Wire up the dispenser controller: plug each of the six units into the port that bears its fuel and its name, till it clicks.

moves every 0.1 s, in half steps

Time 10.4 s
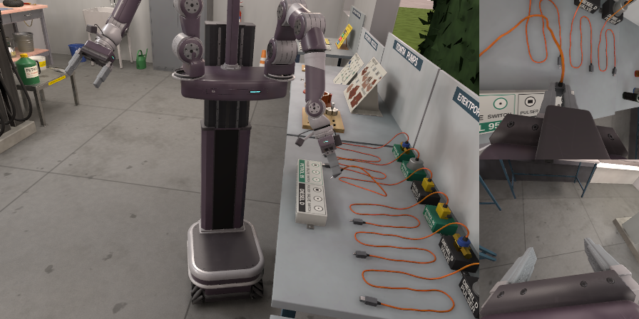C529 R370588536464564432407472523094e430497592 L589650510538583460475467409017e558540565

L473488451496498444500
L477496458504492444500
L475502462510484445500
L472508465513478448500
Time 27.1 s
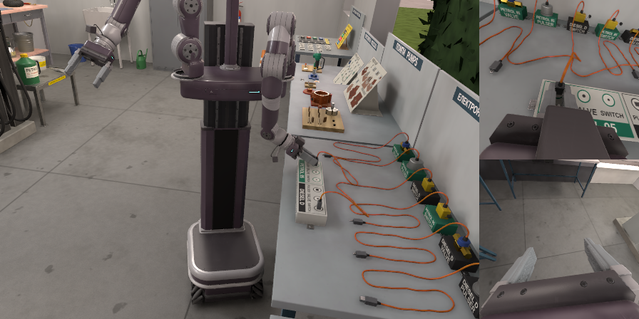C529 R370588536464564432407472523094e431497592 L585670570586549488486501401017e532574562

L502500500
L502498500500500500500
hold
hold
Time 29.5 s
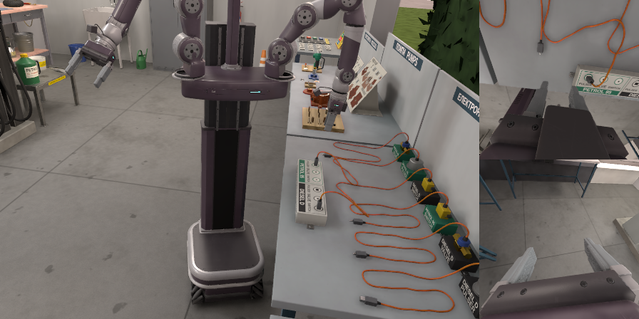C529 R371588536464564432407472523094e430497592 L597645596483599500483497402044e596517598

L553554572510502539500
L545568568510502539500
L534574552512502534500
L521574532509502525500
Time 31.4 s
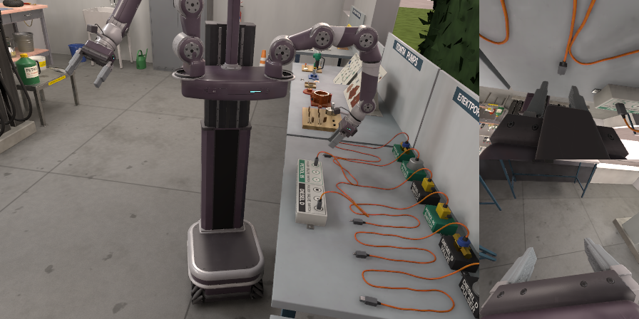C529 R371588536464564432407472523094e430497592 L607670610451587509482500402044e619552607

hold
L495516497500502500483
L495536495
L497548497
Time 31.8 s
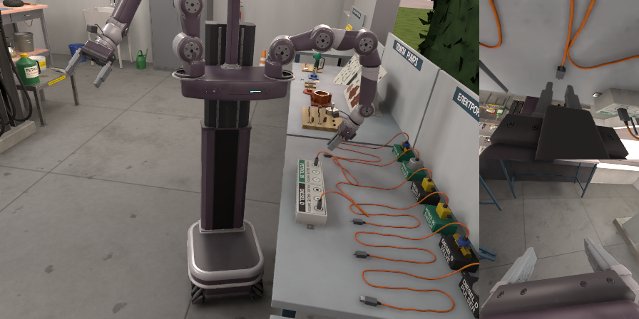C529 R371588536464564432407472523094e430497592 L606675610451586510481500402027e620556606

L498552498
L498544500
L500528500
L500512500
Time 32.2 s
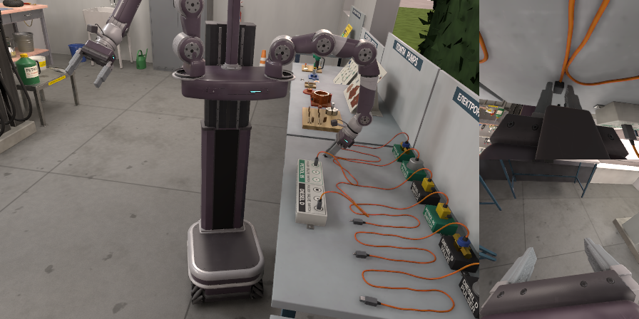C529 R371588536464564432407472523094e430497592 L606684610450586510481500402027e621566606

L498502500
hold
hold
L498498500500500500473
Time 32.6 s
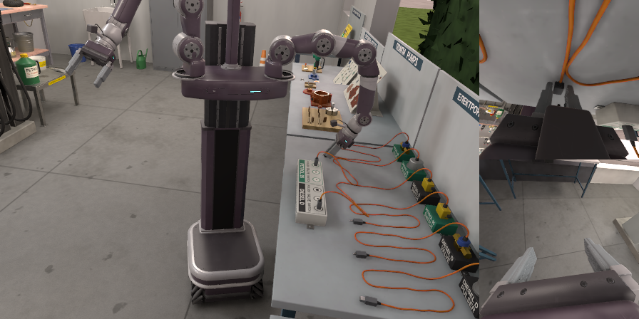C529 R371588536464564432407472523094e430497592 L606684610451587510481500402027e621566606

hold
hold
hold
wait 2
L499476496
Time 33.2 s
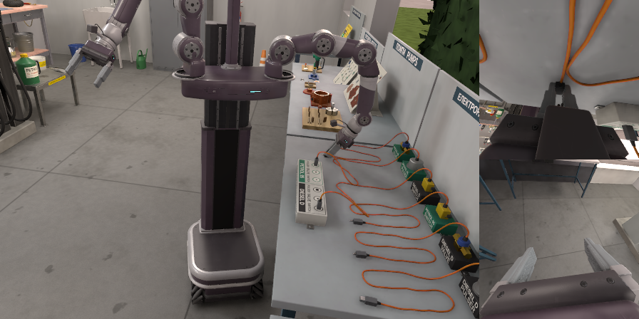C529 R371588536464564432407472523094e430497592 L606683610451586510481500402017e621566606

L498452492502500498500
L498436482500500490500
L497424468496500480500
L493414448491498469500
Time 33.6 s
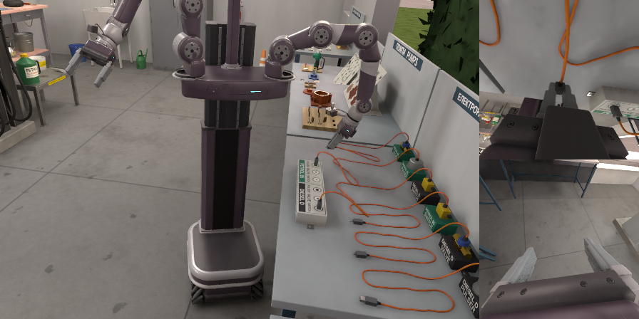C529 R371588536464564432407472523094e430497592 L606668604462592508481501402017e617550603

L489412429490498461500
L484418416489498457500
L480428410488498455500
L481444422489500459500
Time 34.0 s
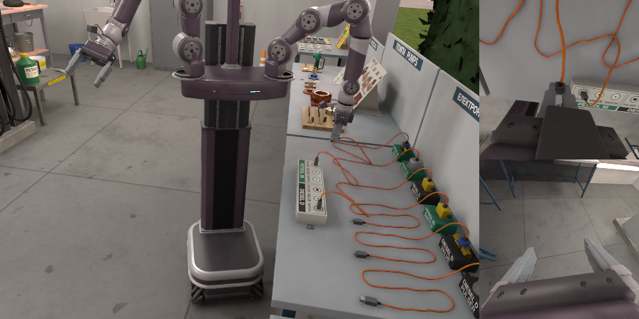C529 R371588536464564432407472523094e430497592 L603652586494600501482500402017e601526591

L483462438489500468500
L483470442488500472500
L479472441489500470500
L468474427491498459500
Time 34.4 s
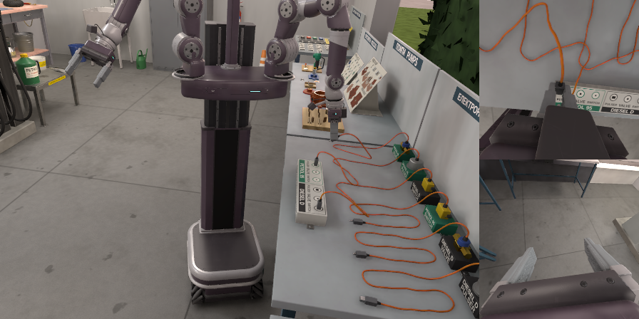C529 R370588536464564432407472523094e430497592 L599646576516599495482498402017e579521587

L459480415491496451500e400506434
L455494426496496446500e400528415
L457506444500494445500e399554403
Re500498500 L462520459498492445500e395578410
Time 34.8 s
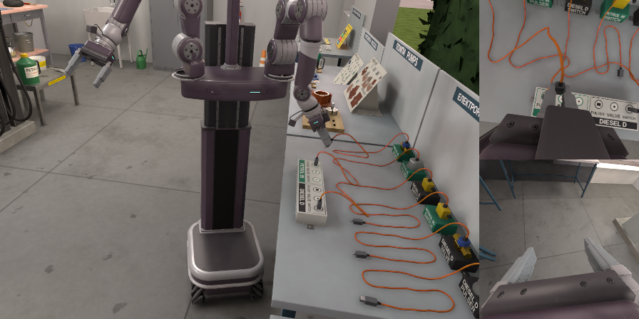C529 R370588536464564432407472523094e431497592 L590645560559581495487504401017e557527569

L465532473496494446500
L468546482491500447500
L471556490488504455500
L478562494490506472500
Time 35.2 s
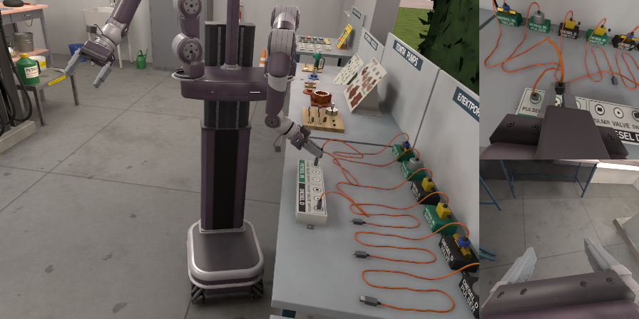C529 R370588536464564432407472523094e430497592 L583655556584553492488503401017e535553555

L487562499493508485500
L496550501
L500534502
L500516502
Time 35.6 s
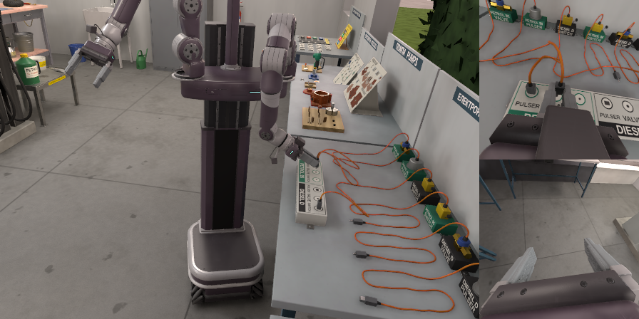C529 R370588536464564432407472523094e430497592 L582665556586549488486501401017e530568554

hold
hold
hold
hold
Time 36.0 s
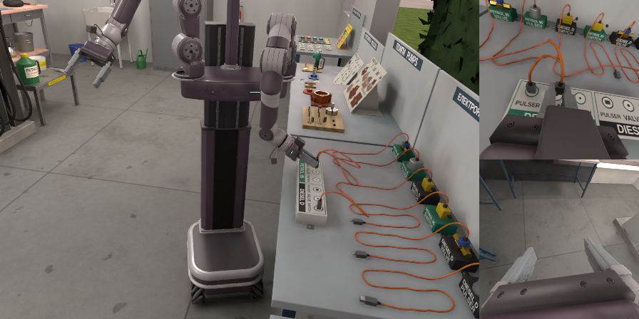C529 R370588536464564432407472523094e430497592 L582665556586549488485501401017e530568554

hold
L503500503
hold
L502498502
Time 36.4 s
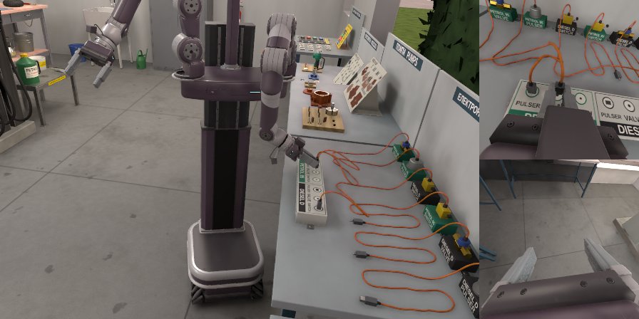C529 R370588536464564432407472523094e430497592 L582665556586549488485501401017e530568554

hold
hold
L502500502
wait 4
L502506500502500500500
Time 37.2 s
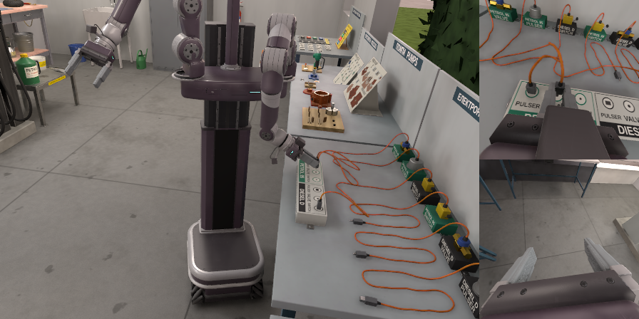C529 R370588536464564432407472523094e430497592 L582665556586549488485501401017e530568554

L504510499502500498500
L504512499
L502510502
L500510502
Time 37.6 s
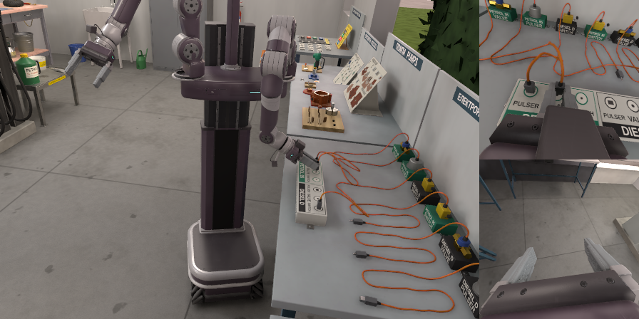C529 R370588536464564432407472523094e430497592 L583667555587548488486502401017e530571554

L500510502
L500508502
L502508502
L502508502
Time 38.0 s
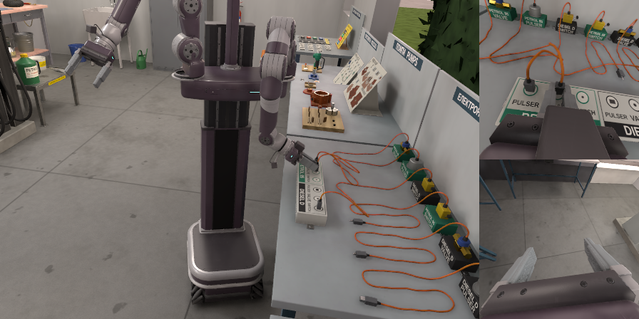C529 R370588536464564432407472523094e430497592 L583669556587547488486502401017e530573554

hold
hold
hold
hold
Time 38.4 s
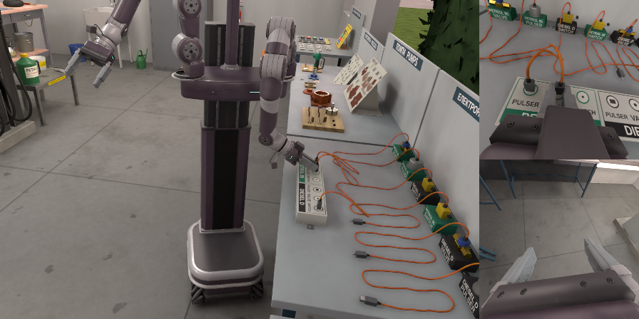C529 R370588536464564432407472523094e430497592 L583669556587547488486502401017e530573554

L502510502501500506500
L504516501
L504520501502500508500
L504524499502500510500
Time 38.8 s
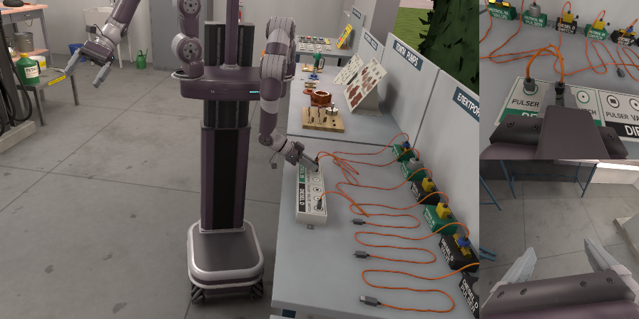C529 R370588537464564432407472523094e430497592 L583669556587547488485501401017e530573554

L504528499
L506530499504500511500
hold
L506522501503500512500
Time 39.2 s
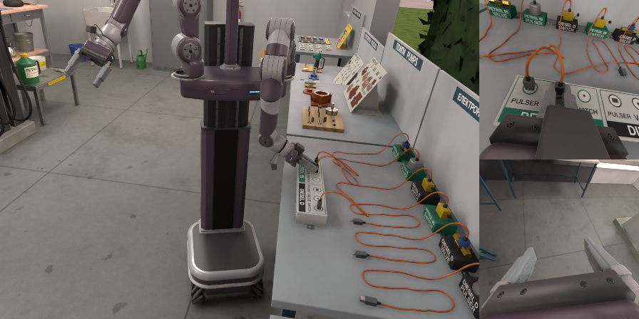C529 R370588537464564432407472523094e430497592 L583671556587548488486502401017e531574553

hold
hold
L504512501502500508500
L502504502501500504500
L502500502
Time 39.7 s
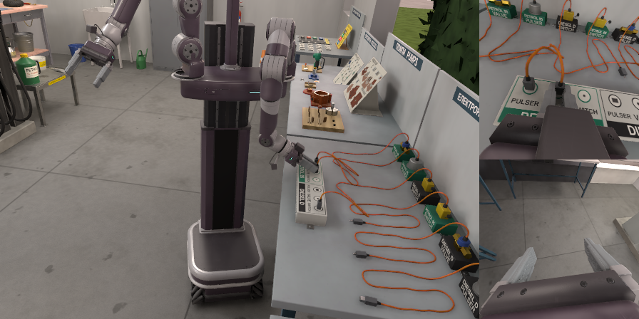C529 R370588536464564432407472523094e431497592 L583671556587548488486502401017e530574554

L502498502500500502500
hold
hold
hold
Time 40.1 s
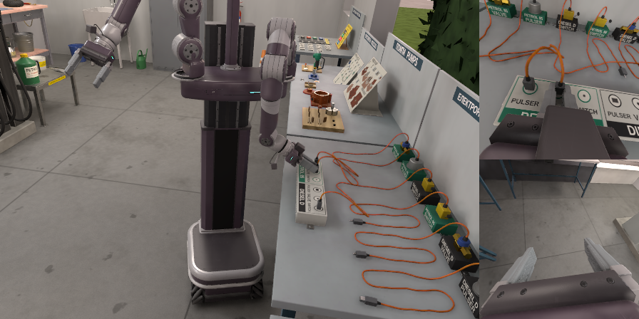C529 R370588536464564432407472523094e430497592 L583670556586549488486502401017e530574554

hold
R502498502500500500468 L502500502500500500527
L498500500
L486488503
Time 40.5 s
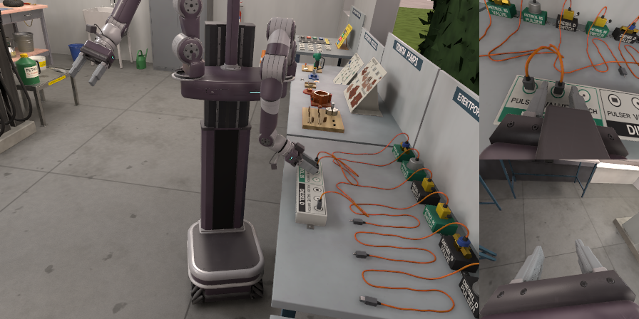C529 R370588536464564432407472523062e430497592 L582670556586549489486502401044e530574554

L473470506
L475442507501500504500
L489418506499498506500
L526404505499498506500
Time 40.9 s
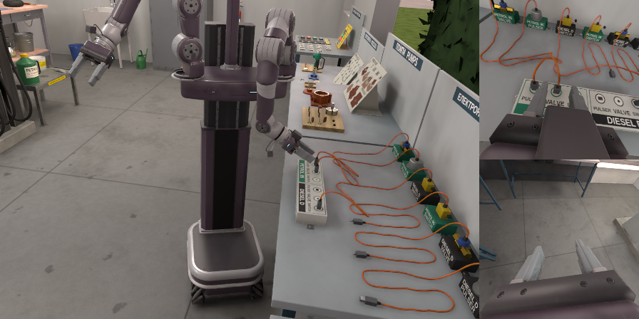C529 R370588536464564432407472523062e430497592 L578656556585552488486501401044e526560556

L562404505499500506500
L593420504499500506500
L611440502499498504500
L619460503500498502500
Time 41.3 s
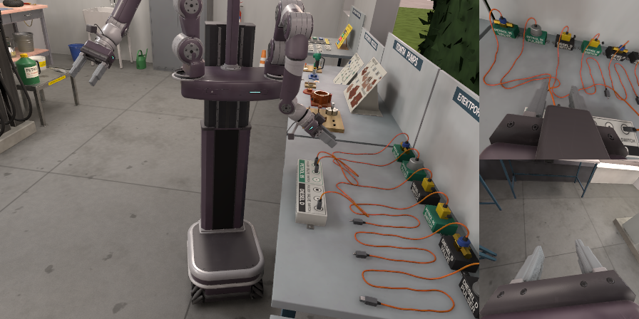C529 R371588536464564432407472523062e430497592 L598640556582557488486500401044e547540561

L620474505
L610486505500500500500
L591494505
L571498505
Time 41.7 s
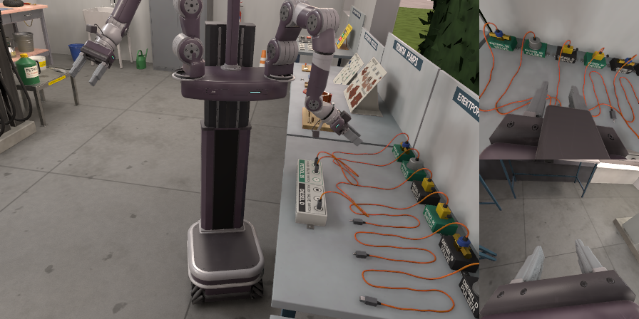C529 R371588536464564432407472523062e430497592 L618638557581558489486500401044e568536568

L554500503
L529502502
hold
hold
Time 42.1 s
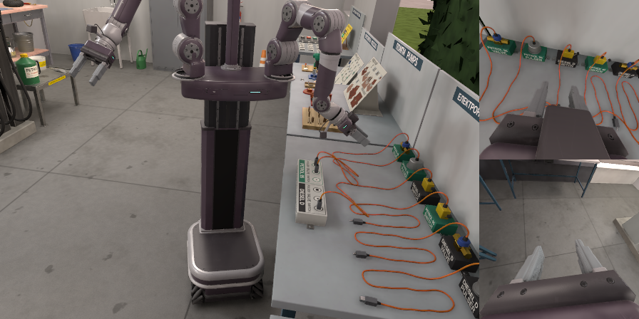C529 R371588536464564432407472523062e430497592 L625639557581558489486500401044e574537570

hold
hold
hold
R501498504
L498500500
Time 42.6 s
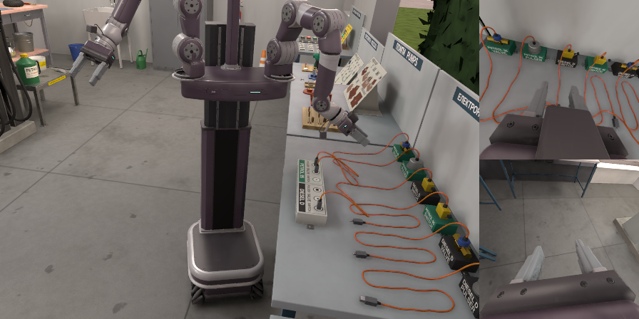C529 R371588536464564432407472523062e430497592 L625639557581557489486500401044e573537570

hold
hold
hold
B500499501
B501497505
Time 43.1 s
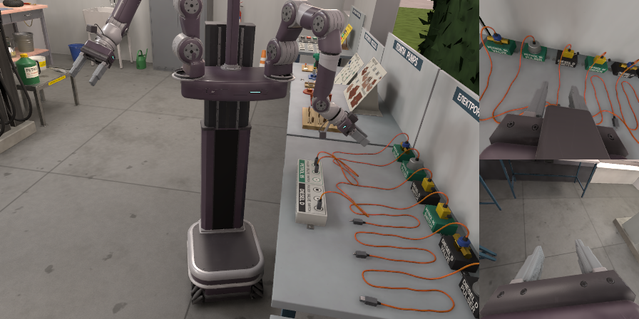C529 R371588536464564432407472523062e430497592 L625639557581557489486500401044e573537570

B502495510
B504492516
B505488521
B506485527
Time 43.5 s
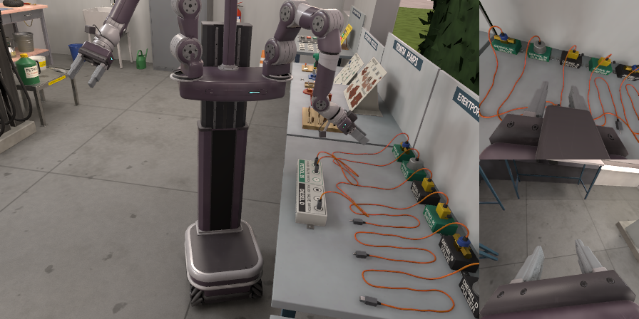C529 R372588529467564430406472519062e429497587 L625639561581558492491500400044e572537571

B507483532
B508481537
B509479541
B510476546
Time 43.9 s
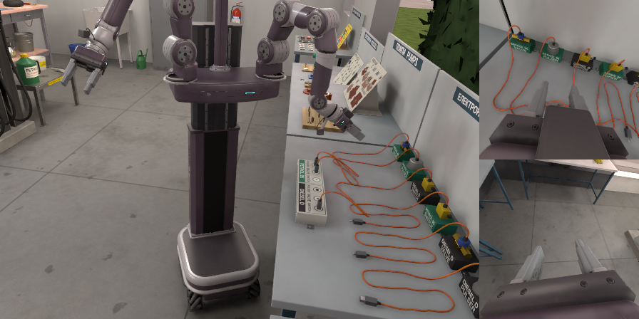C529 R375588510475564427404472508062e425497575 L623639571582557502502500400044e570537575

B511473551
B513471556
B514469559
B515467563
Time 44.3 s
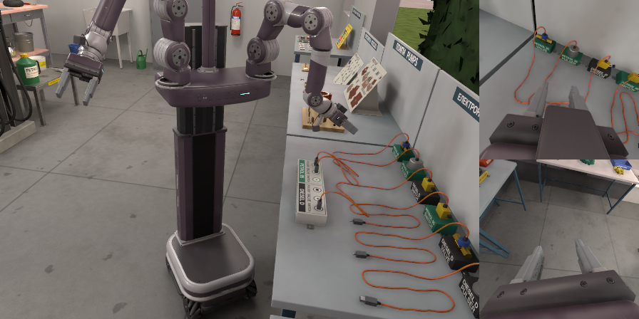C529 R383588488486564424404472494062e423497556 L619639584581557514517500401044e566537581

B515465567
B516464570
B517463572
B518461575
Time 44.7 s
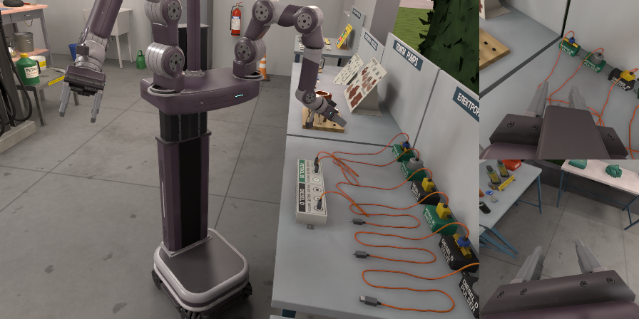C529 R402588454504564423408472472062e425497532 L609639603575557532539500408044e559537587

B519459578
B519458580
B520459581
B520458582
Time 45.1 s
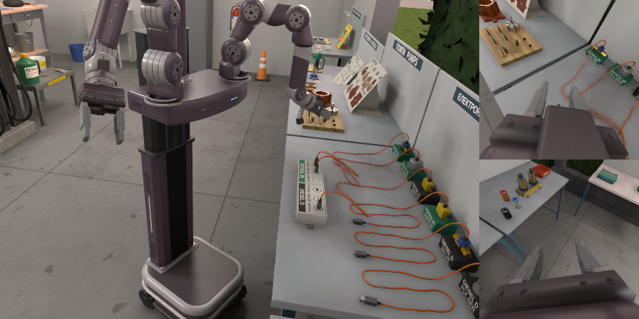C529 R430588424523564427418472450062e433497506 L594639619565557550561500421044e549537592

B520457583
B520456584
B521457584
B520457584
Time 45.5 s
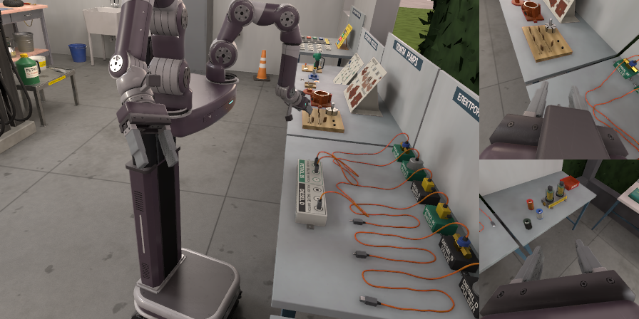C529 R467588401541564435434472430062e449497481 L575639632550557565579500439044e539537594

B520457583
B520458582
B520458581
B519459579
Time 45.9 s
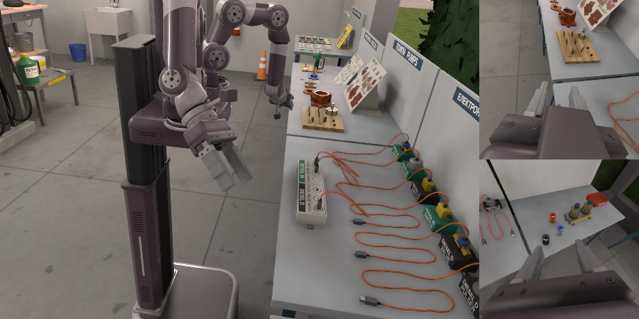C529 R508588389557564448454472416062e470497461 L553639640532557575592500461044e528537594

B518460577
B518461575
B517463572
B516464570
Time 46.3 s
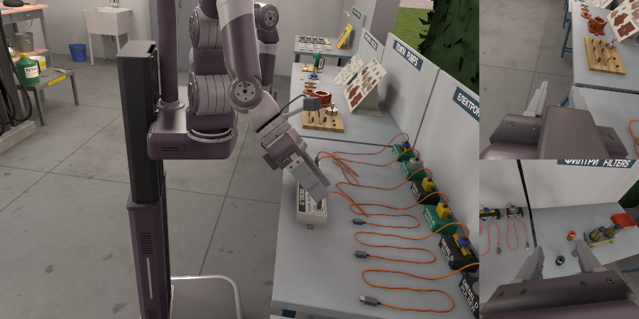C529 R547588387567564463475472407062e493497448 L532639641513557581599500484044e518537591

B515466566
B515467563
B514469558
B513471554
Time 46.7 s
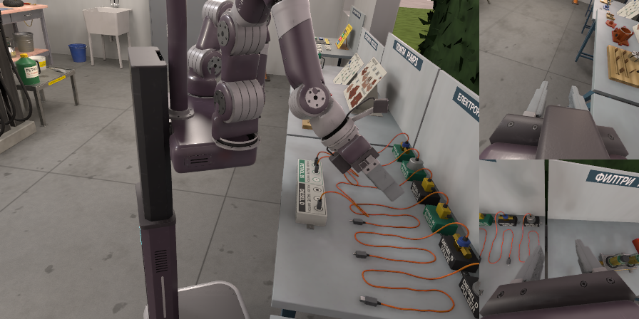C529 R576588392573564475491472404062e514497442 L517639640499557582600500501044e511537587

B511474551
B510476547
B509478542
B508480537
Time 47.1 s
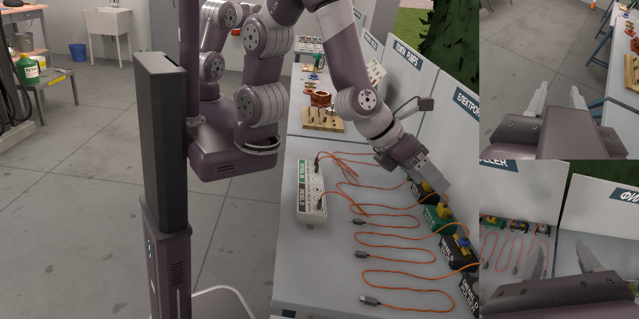C529 R602588401576564487507472404062e530497440 L503639635485557581598500518044e506537583

B507483532
B506486526
B505489521
B503492516
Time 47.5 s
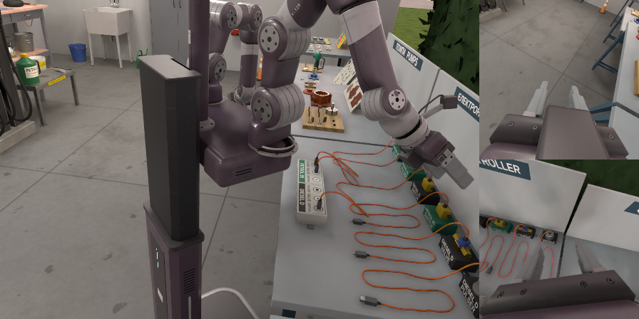C529 R615588407577564494515472405062e540497440 L496639632479557579597500526044e504537580

B502495510
B501498505
hold
hold
